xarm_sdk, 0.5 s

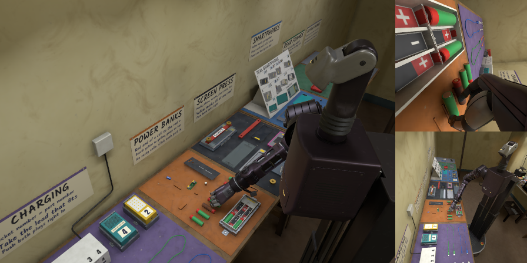R 308 -276 846, 52 -31 -80, 52 86 0, 15, tips 13 20 104, 13 60 105, 5 36 62, -8 34 56, -18 33 50. Base. Camera 276 568 1885, 10 -78 -62, -99 -15 2
arm.set_servo_cartesian([307.9, -276.1, 845.6, -180.0, 37.1, 149.0])
arm.set_gripper_position(163)
arm.move_thumb(12.6, 19.9, 104.4)
arm.move_index(13.0, 59.7, 105.2)
arm.move_middle(5.2, 36.2, 62.0)
arm.move_ring(-8.1, 34.1, 55.8)
arm.move_little(-17.8, 32.7, 50.3)
base.move(0.0, 0.0, 0.0)

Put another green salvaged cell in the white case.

arm.set_servo_cartesian([307.1, -276.0, 838.5, -180.3, 37.3, 148.6])
arm.set_gripper_position(80)
arm.move_thumb(12.6, 22.1, 104.5)
arm.move_index(13.0, 51.0, 105.3)
arm.move_middle(5.2, 36.4, 62.6)
arm.move_ring(-8.1, 34.2, 55.9)
arm.move_little(-17.6, 33.3, 49.8)
